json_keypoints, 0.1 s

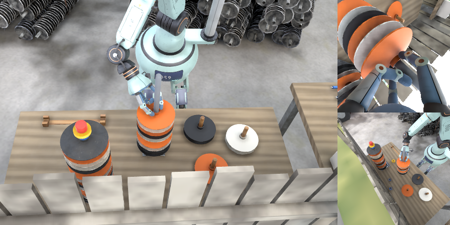R 434 -103 280, 59 53 -61, 46 40 79, 34, tips 0 28 102, 22 9 149, -21 8 149. Base. Camera 1224 -177 1335, -59 10 -80, 7 99 7
{"arm": {"points": [362.9, -166.3, 352.6, 421.9, -113.9, 258.3, 446.6, -92.6, 300.9], "thumb": [0.0, 28.2, 102.4], "index": [21.7, 8.7, 149.1], "middle": [-21.4, 8.3, 148.9]}, "base": [0.0, 0.0, 0.000]}

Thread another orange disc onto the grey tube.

{"arm": {"points": [362.9, -166.4, 352.7, 419.2, -116.3, 253.7, 449.3, -90.3, 305.5], "thumb": [0.0, 28.5, 101.7], "index": [29.7, 13.7, 149.1], "middle": [-28.4, 12.3, 148.9]}}
